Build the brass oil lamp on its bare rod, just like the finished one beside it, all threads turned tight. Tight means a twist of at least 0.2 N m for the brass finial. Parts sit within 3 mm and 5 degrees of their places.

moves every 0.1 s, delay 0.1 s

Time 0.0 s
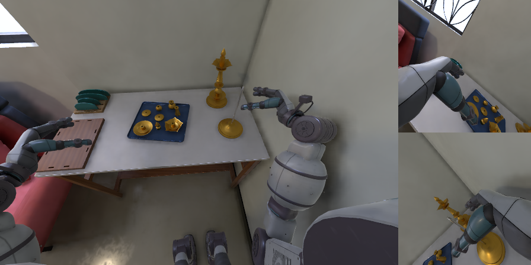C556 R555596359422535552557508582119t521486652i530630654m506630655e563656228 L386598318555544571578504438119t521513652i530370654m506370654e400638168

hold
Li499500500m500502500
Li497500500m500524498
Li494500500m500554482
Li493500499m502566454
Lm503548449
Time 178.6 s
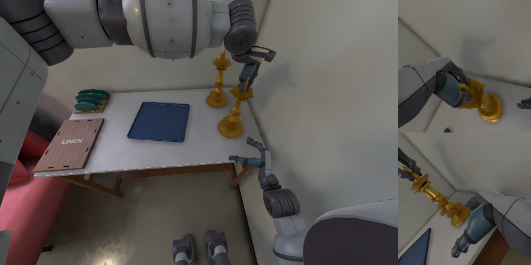C556 R549639320434535567573508568119t521486652i530630654m506630655e581629153 L546586368500600500437500422016t525462653i534423655m508428653e416522325

hold
L502498499t495487496i499508498m500504499
L502496499t501500500i500501500m500501500
L502492499t500501500i500499500m501500500
L501485499m500499500
L501473499t500500499i500499499e500482497
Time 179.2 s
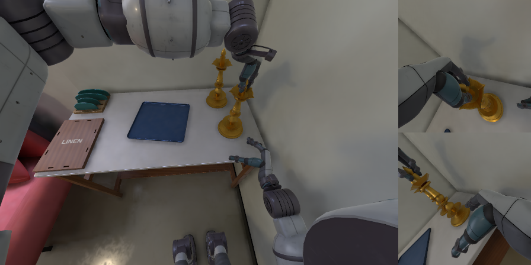C556 R549639320434535567573508568119t521486652i530630654m506630655e581629153 L546585368500600500437500422019t526464653i534423655m508427654e416521325

L500463498i500498500m500500499
L496458493t500504500i500495500m500495499
L490462485t498508500i500492500m500488499
L482471474t497510501i500490500m500485501e480480489
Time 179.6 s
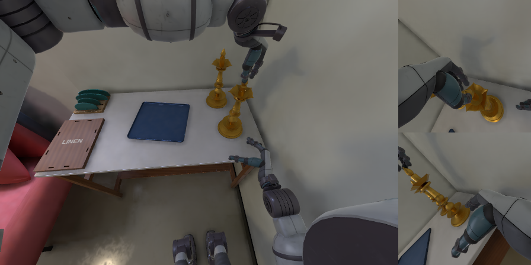C556 R549639321434535567573508568119t521486652i530630654m506630655e580629153 L545572367500600500437500423022t525465653i534420655m508425654e415514324

L476484464t497511500i500489500m501486501e474484487
L474491459t498511500i500489500m501488501e471488486
L475493460t499512500i500489500m501489500
L479493466t499512500i500489500m500489500
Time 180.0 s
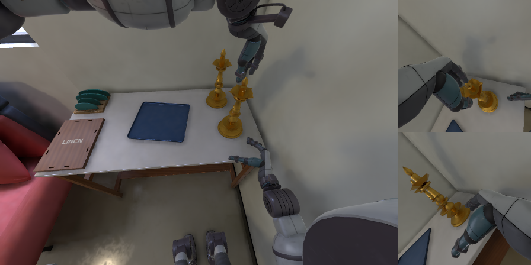C556 R549640321434535567573508568119t521486652i530630654m506630655e581629153 L537564354501600500436501423050t522478653i534407655m509407655e405508319

L484495474t499512500i499489500m500489500
L491498486i499492500m500491500
Lt500504500i500495500
hold
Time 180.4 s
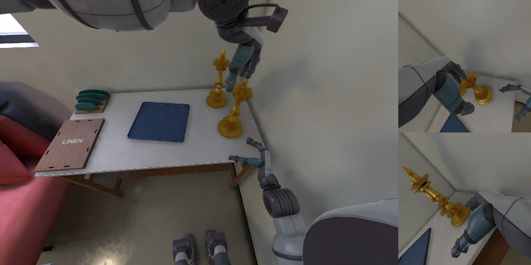C556 R549639321434535567573508568119t521486652i530630654m506630655e581629153 L530561343501600500437501423078t521492653i533394655m509394655e397506315

L501501500
hold
hold
hold
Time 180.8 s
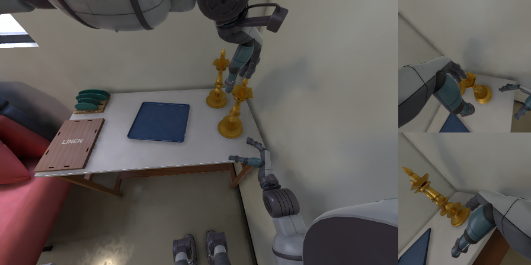C556 R549640321434535567573508568119t521486652i530630654m506630655e580629153 L530562343500600500436500423081t521493653i534392655m509392654e397506315

hold
hold
hold
hold
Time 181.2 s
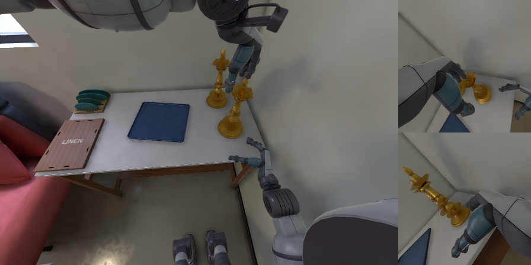C556 R549640321434535567573508568119t521486652i530630654m506630655e580629153 L530562343500600500436500423081t521493653i534392655m509392654e397506315

hold
hold
hold
hold
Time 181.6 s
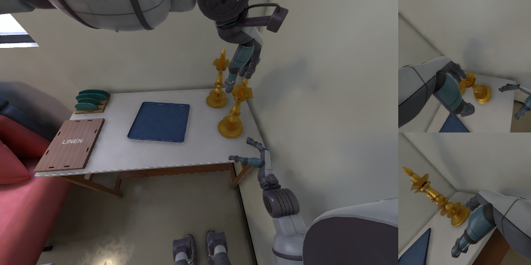C556 R549640321434535567573508568119t521486652i530630654m506630655e580629153 L530562343500600500436500423081t521493653i534392655m509392654e397506315

done
